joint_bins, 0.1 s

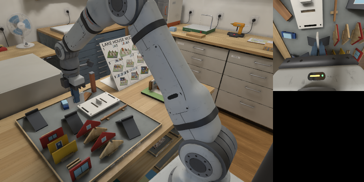R joints -9 32 94 1 54 93, 620 90 131, 0 1 -100, -100 -9 0, 5. Torso joints 552. Base. Camera -56 345 585, 63 -57 -52, -67 -74 1

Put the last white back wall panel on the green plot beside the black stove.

137 127 129 128 128 119 1 128 128 128 128
